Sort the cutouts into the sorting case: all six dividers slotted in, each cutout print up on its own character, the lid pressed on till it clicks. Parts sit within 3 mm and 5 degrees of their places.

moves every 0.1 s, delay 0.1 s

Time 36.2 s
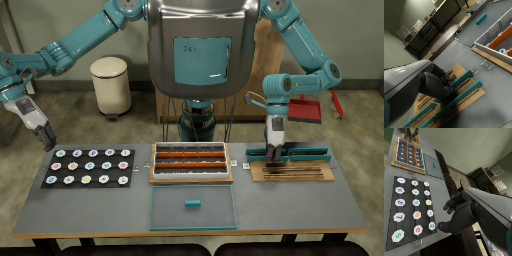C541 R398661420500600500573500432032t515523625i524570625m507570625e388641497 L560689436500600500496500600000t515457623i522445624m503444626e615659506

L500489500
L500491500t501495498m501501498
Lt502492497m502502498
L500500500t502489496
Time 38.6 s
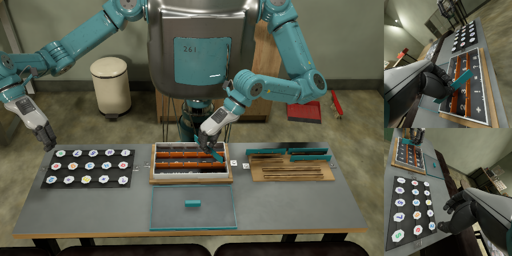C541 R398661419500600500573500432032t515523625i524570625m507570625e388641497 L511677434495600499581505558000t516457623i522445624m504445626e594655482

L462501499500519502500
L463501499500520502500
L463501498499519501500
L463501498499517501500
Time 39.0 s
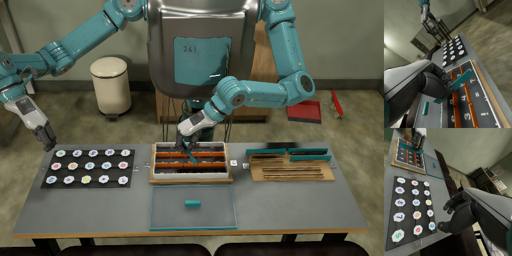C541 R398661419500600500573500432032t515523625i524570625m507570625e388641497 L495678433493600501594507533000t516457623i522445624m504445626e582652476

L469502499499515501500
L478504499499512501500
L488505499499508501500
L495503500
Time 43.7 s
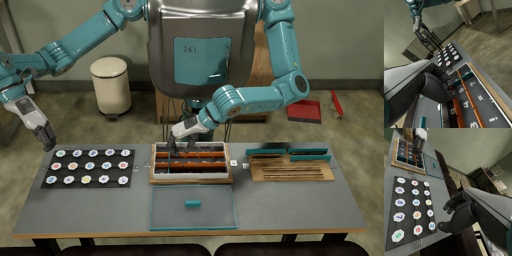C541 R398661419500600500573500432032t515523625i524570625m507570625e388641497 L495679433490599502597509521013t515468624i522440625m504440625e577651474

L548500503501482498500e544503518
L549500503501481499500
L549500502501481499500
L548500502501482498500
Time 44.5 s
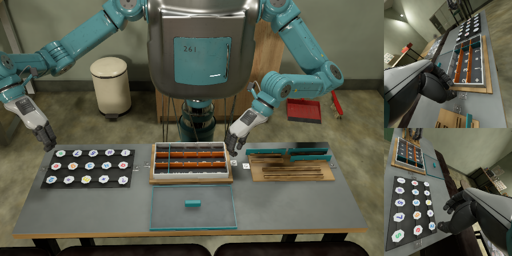C541 R398661420500600500573500432032t515523625i524570625m507570625e388641497 L536679435494600500572505569013t515468624i521439626m504440625e610653492

L548500503501482499500
L548500503501481499500
L548500502501481498500
L548500502501481498500
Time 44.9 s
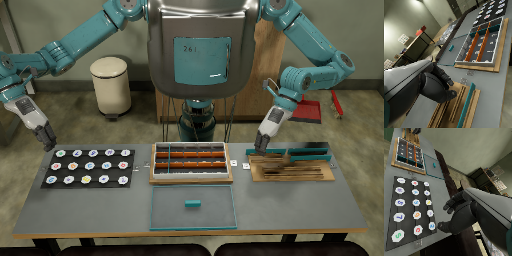C541 R398661420500600500573500432032t515523625i524570625m507570625e388641497 L556679436495600499551503586013t515468624i521439626m504440625e622649503

L548500502501482498500
L549499502501482498500
L549500502501481498500
L548501502500481498500
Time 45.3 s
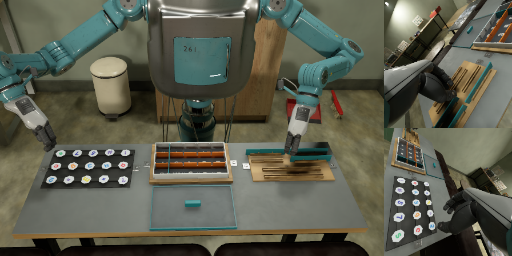C541 R398661419500600500573500432032t515523625i524570625m507570625e388641497 L577679437498600500526501597013t515468624i521439626m504440625e631643513

L543504502500482499500
L536508502501483499500
L522517501501488499500
L508524500500493499500
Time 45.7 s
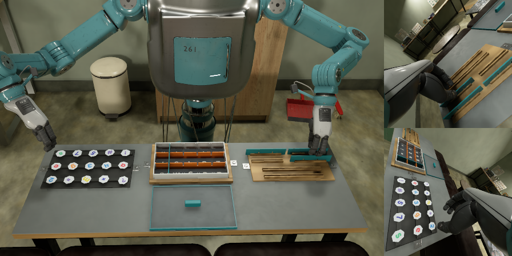C541 R398661420500600500573500432032t515523625i524570625m507570625e388641497 L593681437499600500501500600013t515468624i521439626m504440625e636636522

L500522500500497499500
L499515500
L500507500
hold
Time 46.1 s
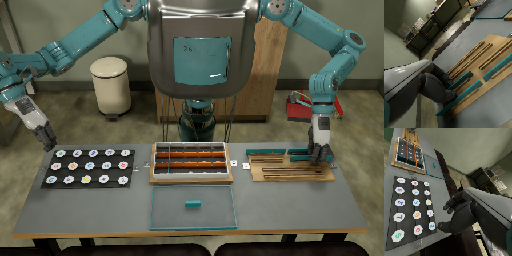C541 R398661419500600500573500432032t515523625i524570625m507570625e388641497 L594689437500600500497500600013t515468624i521439626m504440625e635640523

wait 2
Lt501489498i500509497m500505500
hold
Lt501490498i500509497m500505500
Lt501490498i500508497
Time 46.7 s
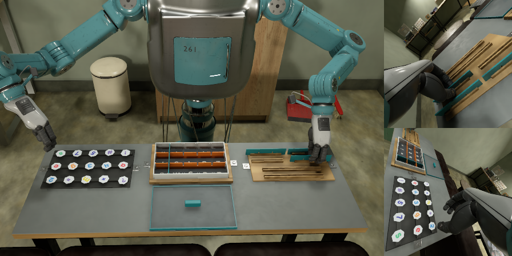C541 R398661419500600500573500432032t515523625i524570625m507570625e388641497 L594689437500600500497500600001t516461623i521446624m504443626e635640523

Lt500490498i500509497m500503500
Lt500489497i499509496m501504499
Lt500486495m501505498
Lt501483493m501506497
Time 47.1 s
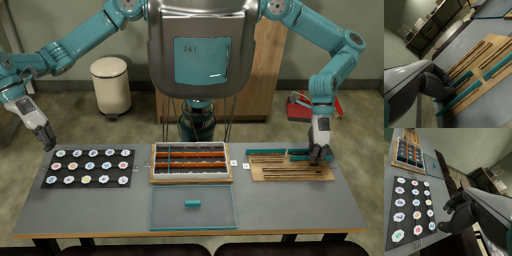C541 R398661419500600500573500432032t515523625i524570625m507570625e388641497 L594689437500600500497500600000t516459624i522446624m504444626e635640523

Lt501482492
Lt501482492
hold
hold
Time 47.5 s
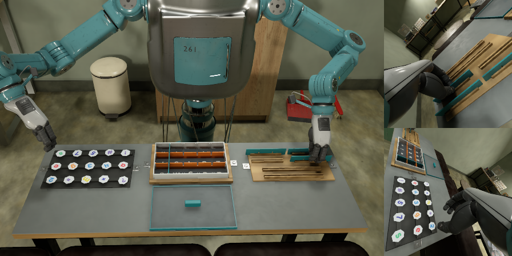C541 R398661419500600500573500432032t515523625i524570625m507570625e388641497 L594689437500600500497500600000t516457623i521445624m505444626e635640523

L499494500
L499488500
L500490500
hold
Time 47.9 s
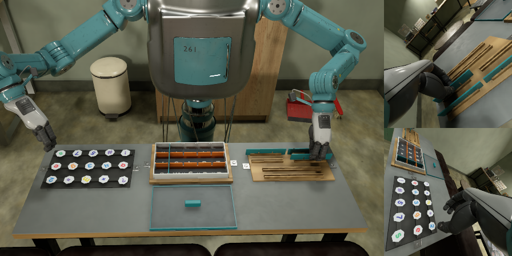C541 R398661419500600500573500432032t515523625i524570625m507570625e388641497 L594686437500600500497500600000t516457623i521445624m505444626e635639522

hold
hold
L500490500
L499481500500501500500
L494477500499507500500
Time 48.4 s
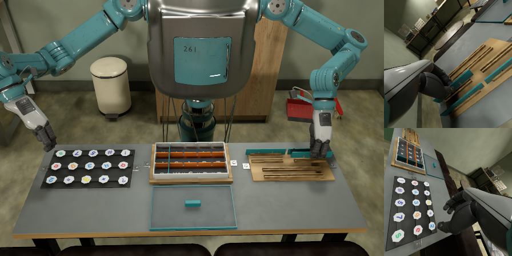C541 R398661419500600500573500432032t515523625i524570625m507570625e388641497 L594683437500600500497500600000t516457623i521445624m505444626e635638522

L486479499499514501500
L472487498500518501500
L460495498500519501500
L454500498499519501500
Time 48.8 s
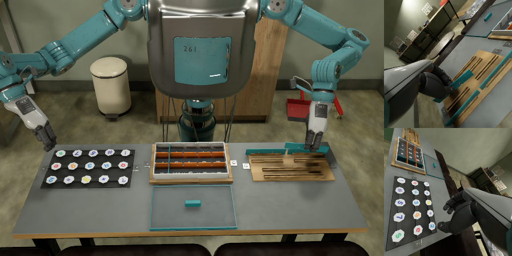C541 R398661420500600500573500432032t515523625i524570625m507570625e388641497 L586676437499600500517501599000t516457623i521445624m505444626e635637520

L454501498499519502500
L454501498499519502500
L455501498499520501500
L455501498499520501500
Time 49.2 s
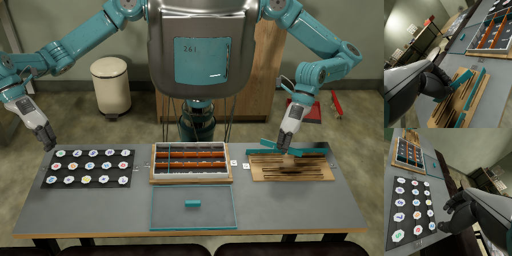C541 R398661419500600500573500432032t515523625i524570625m507570625e388641497 L566677436497600499544503590000t516457623i521445624m505444626e629644511

L455501498499519501500
L455501498499519502500
L456501499499519502500
L456501498499519501500
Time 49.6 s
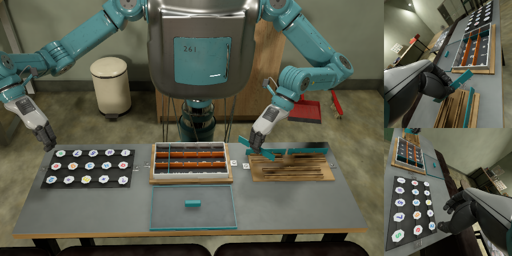C541 R398661419500600500573500432032t515523625i524570625m507570625e388641497 L547677435495600499567504574000t516457623i521445624m505444626e620650500

L455501498499519501500
L455501498499519501500
L456501498499519502500
L456501498499519502500
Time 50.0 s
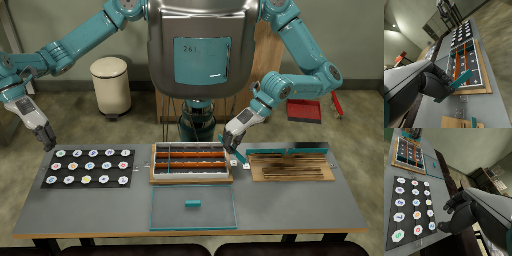C541 R398661419500600500573500432032t515523625i524570625m507570625e388641497 L528678435494600499585506553000t516457623i521445624m505444626e608652490

L455501498499519501500
L455501498499520501500
L456501498499519501500
L458501499499517501500
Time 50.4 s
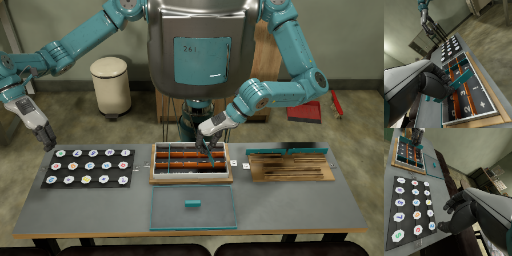C541 R398661419500600500573500432032t515523625i524570625m507570625e388641497 L510678434492600500596508526000t516457623i521445624m505444626e594652480

L462501499499514501500
L472503499499511501500
L482505499499509501500
L492504499499505501500
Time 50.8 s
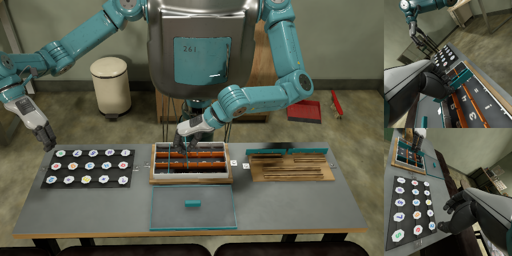C541 R398661419500600500573500432032t515523625i524570625m507570625e388641497 L495679433491600501599509507000t516457623i521445624m505444626e580650474

hold
hold
hold
hold
L499502499497500500500
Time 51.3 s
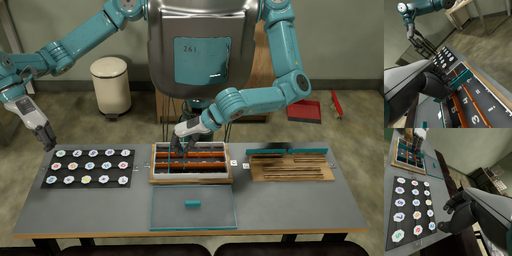C541 R398661419500600500573500432032t515523625i524570625m507570625e388641497 L494680433490600500599510504000t516457623i521445624m505444626e578650474

L499504499495501500500
L499505500496501500500
L500504500498500500500
L500505500
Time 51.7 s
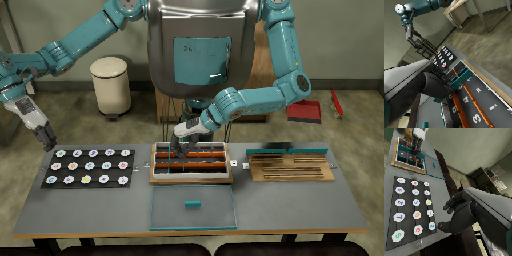C541 R398661419500600500573500432032t515523625i524570625m507570625e388641497 L494682433490599495599510503000t516457623i521445624m505444626e578651474

L500505501
L500504502
L500503502
L500504500503500500500
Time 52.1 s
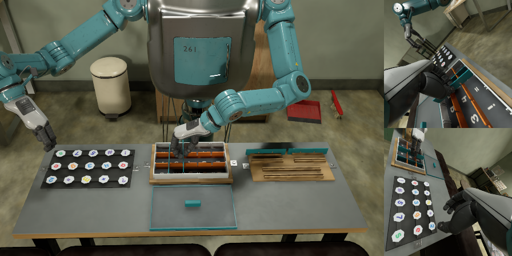C541 R398661419500600500573500432032t515523625i524570625m507570625e388641497 L494683433490599495599510503000t516457623i521445624m505444626e578652475

L500504499505500500500
L499502499504500501500
hold
L500500500501500500500
